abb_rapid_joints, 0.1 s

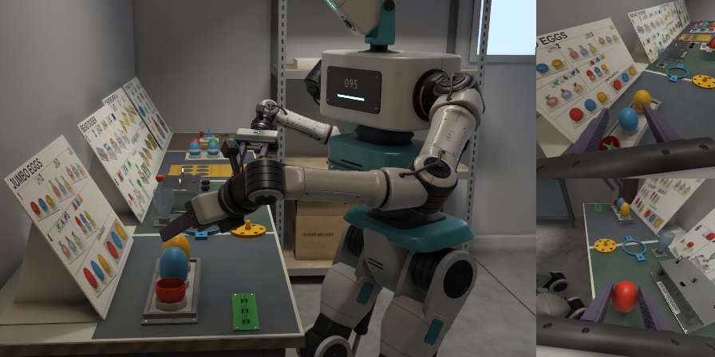R joints -45 14 67 130 -81 92 -64, 225 -379 882, 59 50 -64, 65 -76 0, 52. L joints 61 34 -49 61 -70 70 -67, 631 121 938, 20 -83 -53, -97 -23 0, 72. Torso joints 341. Base. Camera 1081 1181 1325, -50 -83 -24, -86 51 1
T_ROB_R: MoveAbsJ [-45.2,14.4,67.4,130.1,-81.2,91.9,-64.4], vmax, fine, tool0;
T_ROB_R: g_MoveTo 51.7;
T_ROB_L: MoveAbsJ [60.6,33.8,-48.6,60.9,-70.5,69.7,-67.3], vmax, fine, tool0;
T_ROB_L: g_MoveTo 71.9;
Set_torso [341.4];
Set_base [0.0,0.0,0.0];

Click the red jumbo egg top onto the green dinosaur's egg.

T_ROB_R: MoveAbsJ [-45.6,15.4,69.5,130.7,-79.0,92.7,-62.9], vmax, fine, tool0;
T_ROB_R: g_MoveTo 47.1;
